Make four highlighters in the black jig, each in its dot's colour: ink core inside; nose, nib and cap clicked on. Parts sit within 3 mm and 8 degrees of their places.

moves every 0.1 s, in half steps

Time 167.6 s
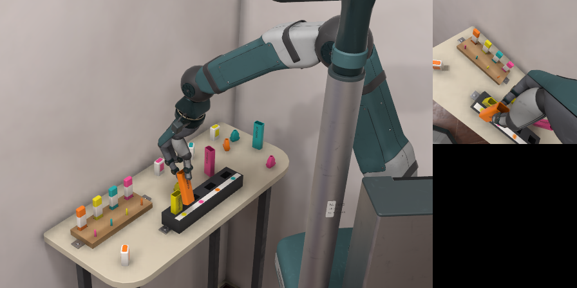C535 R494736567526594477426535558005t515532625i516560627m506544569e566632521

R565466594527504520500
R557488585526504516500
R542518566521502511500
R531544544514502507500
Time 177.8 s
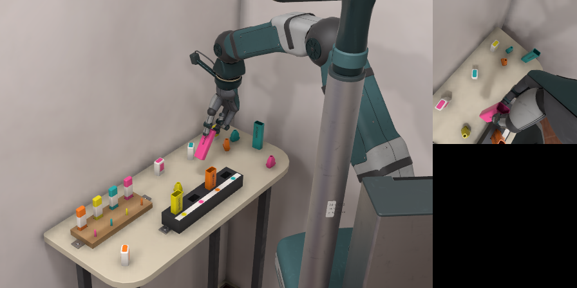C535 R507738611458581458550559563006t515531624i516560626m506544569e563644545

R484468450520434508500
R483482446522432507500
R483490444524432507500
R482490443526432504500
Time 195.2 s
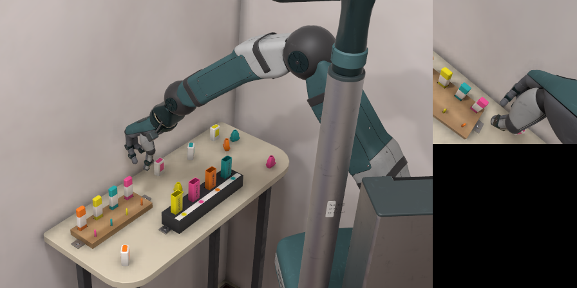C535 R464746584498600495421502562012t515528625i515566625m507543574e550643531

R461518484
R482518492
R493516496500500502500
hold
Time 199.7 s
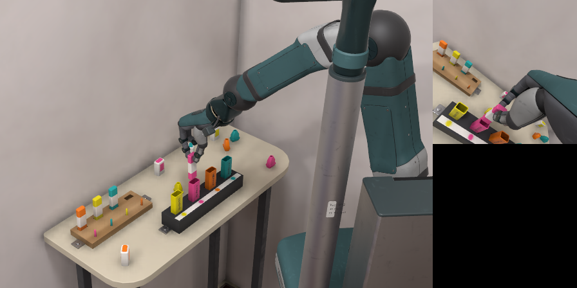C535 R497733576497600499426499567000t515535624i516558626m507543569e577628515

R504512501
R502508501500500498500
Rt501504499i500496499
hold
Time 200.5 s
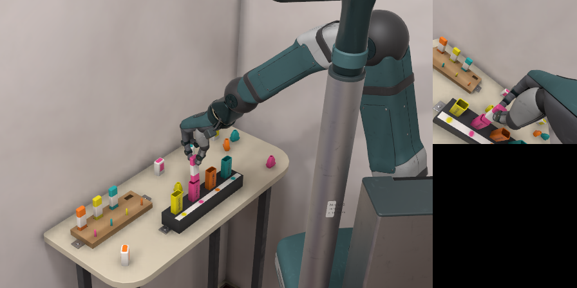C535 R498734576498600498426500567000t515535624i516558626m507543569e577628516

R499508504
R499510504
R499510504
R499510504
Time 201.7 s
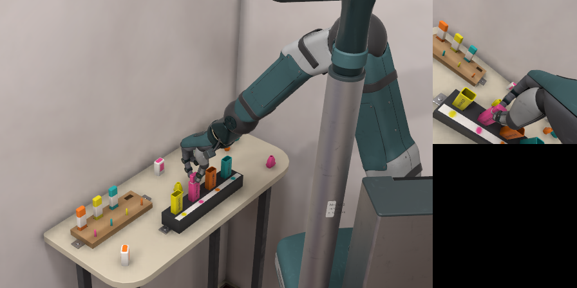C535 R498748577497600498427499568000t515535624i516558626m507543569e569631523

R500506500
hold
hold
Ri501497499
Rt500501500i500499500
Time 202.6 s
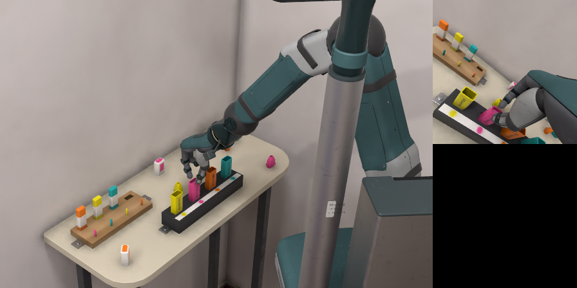C535 R498749577497600499427499568006t515531625i515562626m507543569e569632523

Rt500496500
Rm500500502
Ri500501500m500500502
Rm500500502
Rm500500502
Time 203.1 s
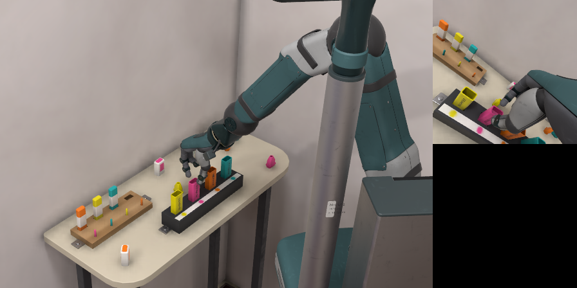C535 R498749577497600499426499568011t515528625i515566626m507543573e569632523

Rm500500502
R500498500
R498490500
R493482497t500499500
R471482490498498500500
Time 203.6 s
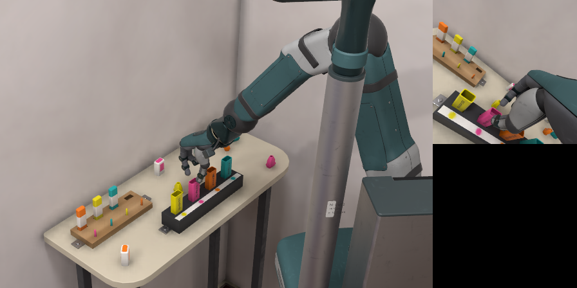C535 R497747577497600498426499568011t515528625i515566626m507543574e570631522

R443488483497496503500
R410494476495494505500
R392500468493494506500
R383502464491494506500
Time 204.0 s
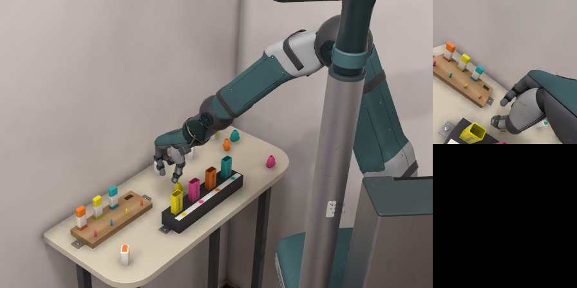C535 R483745574495600495424499565012t515527625i515566626m507543574e562634523

R381502464491494506500
R383502464493496506500
R389502465493496506500
R406502469493498506500
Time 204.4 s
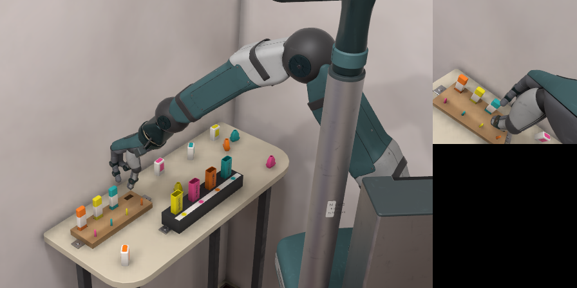C535 R456746566492599488421501562012t515527625i515566626m507543574e549642525

R425502477495500505500
R449508483497500505500
R471514490
R488516495
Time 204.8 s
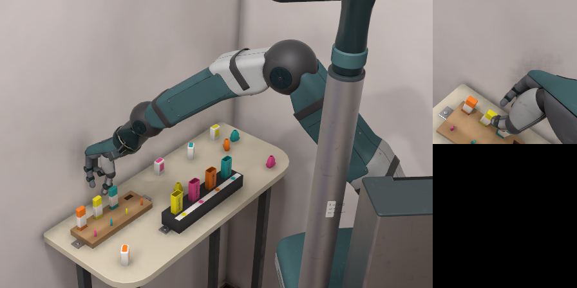C535 R444748563489598485421501562012t515527625i515566626m507543574e541648525

R497514497
R500510498
hold
hold
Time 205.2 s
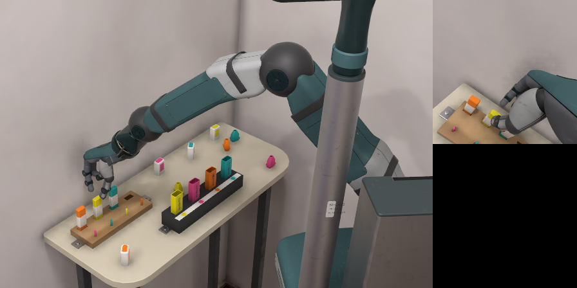C535 R443750562489598485421500562012t515527625i515566626m507543574e540649525

hold
R500504500500500500500
R500512500
R498522500
R500528500t500502499i500497499
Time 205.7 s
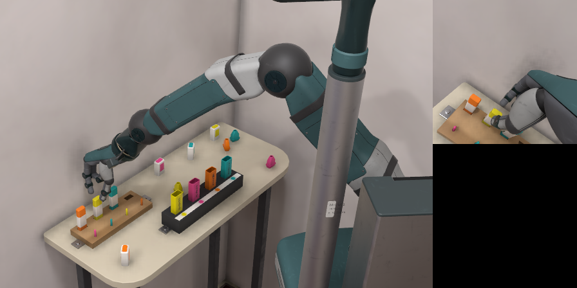C535 R443752562489598485421500562012t515527625i515566626m507543574e539650526

R500526500t501505499i501493498m500500499
R500516502t500505500i501494500m499500500
R500508502
Rt500503501i500497501m500500501
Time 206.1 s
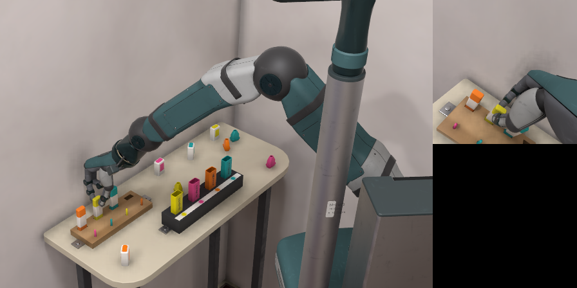C535 R443756562489598485421500562005t515532624i516560625m506543573e538652527

Rt500504500i500495500
Rt500505500i501494500
Rt500502500
Rt500505499i501495498m500500499
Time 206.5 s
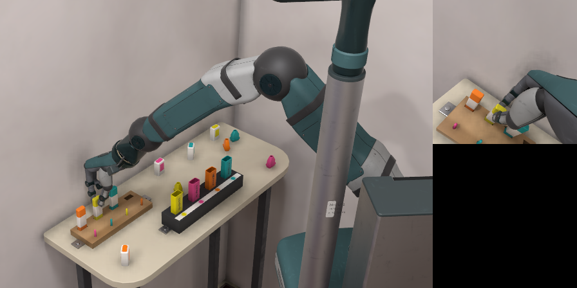C535 R443756562489598485421500562001t515534625i516557627m506543574e538652527

Rt500505498m500500497
hold
R502494500m500500497
R502490500
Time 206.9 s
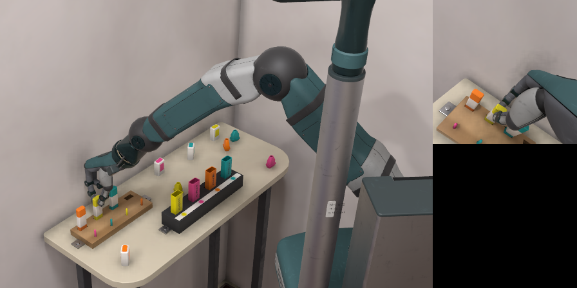C535 R443756562489598485421500562001t515534624i516557626m507543571e538651526

R500484500m500500497
R500482498
R505484495
R510490491
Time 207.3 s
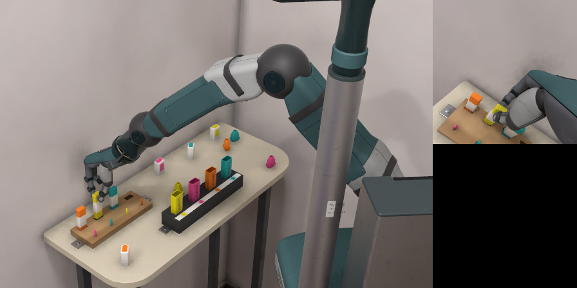C535 R443753562489598485421500562001t515534624i516557626m507543569e539650526

R518496488
R519502485500498500500
R516504488
R509508494
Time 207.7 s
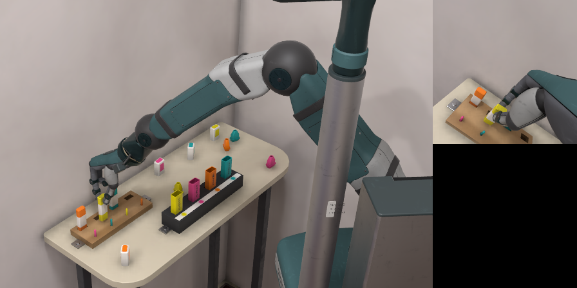C535 R447753559489598485421500561001t515534624i516557626m507543568e541647524

R503508497
R502506500501498498500
R500502498511482493500
R497502497522466487500
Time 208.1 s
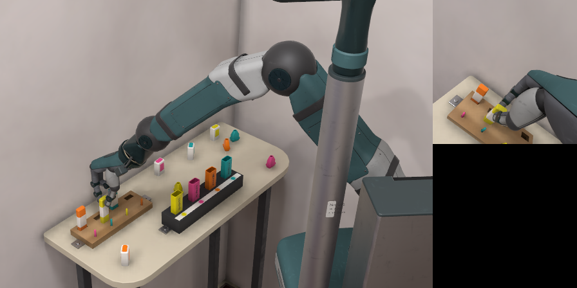C535 R447754559490599486419500559001t515534624i516557626m507543568e541648524

R497504495525458486500
R499504494526460488500t501504499
R500502498517474494500
R500500498
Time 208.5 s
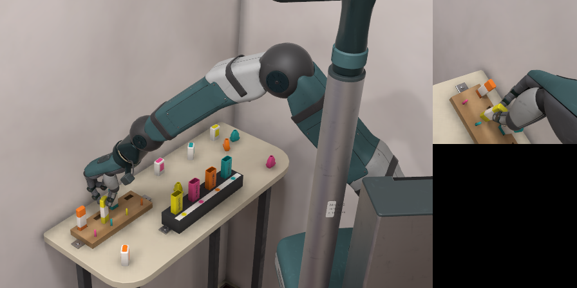C535 R447754559501600504406500533001t516534624i516557626m507543568e540648524

R500496500
R500490500
R500482500
R500476500
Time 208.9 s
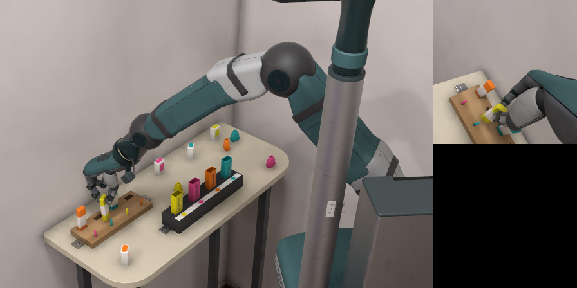C535 R447752559501600504405500533001t516534624i516557626m507543568e541647523

R500480500
R500484500
hold
hold
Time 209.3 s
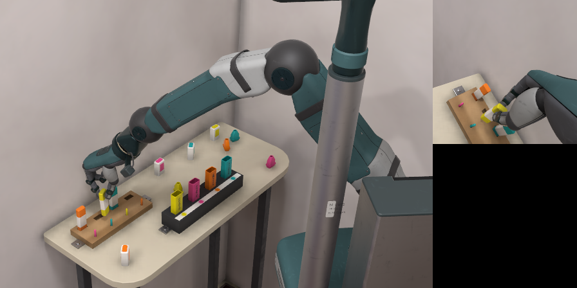C535 R447749559501600504405500533001t516534624i516557626m507543568e542646523

hold
R502490500
R508478500500502500500
R532470505498506500500
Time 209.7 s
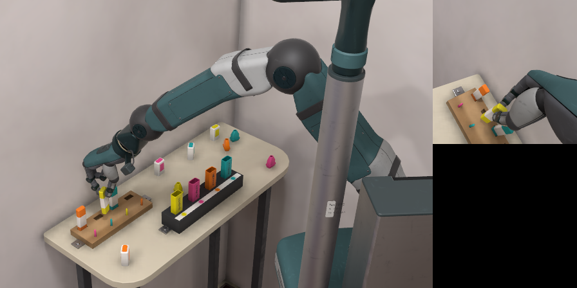C535 R448747559501600504406500533001t516534624i516557626m507543568e543645522

R560468511496512501500
R588464516495518503500
R607464518495522503500
R613464519495524503500
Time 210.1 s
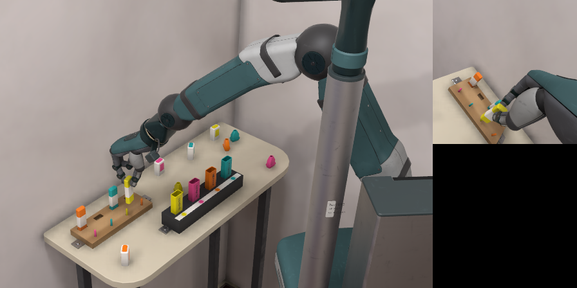C535 R465740561499600501410499544001t516534624i516557626m507543568e557636520

R611466519495524503500
R597470518495522503500
R578478517496518501500
R552490512496512499500
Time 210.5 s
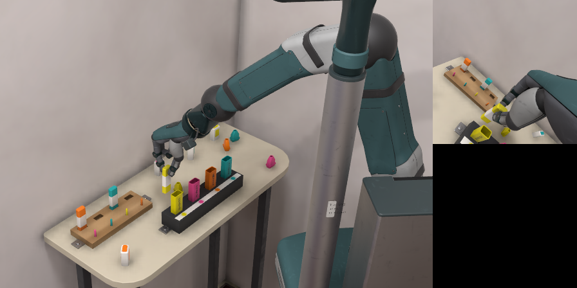C535 R485733564495600497418498558001t516534624i516557626m507543568e573628514

R533500509498508499500
R516508507
R507512503
hold
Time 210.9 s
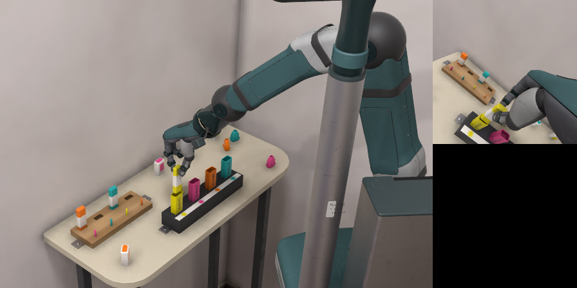C535 R489734564495600496420498561001t516534624i516557626m507543568e575628514

R500504502
hold
hold
R500502502
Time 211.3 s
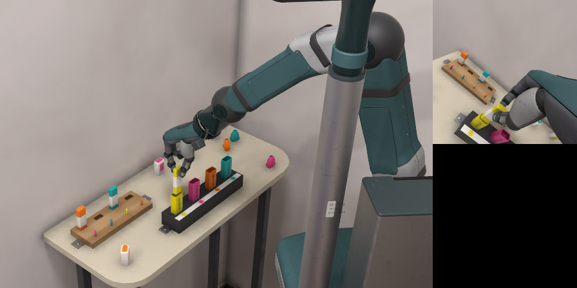C535 R489735565496600497420499561001t516534624i516557626m507543568e574628514

R499506504
R499508504
R499508504
R499508504500502502500
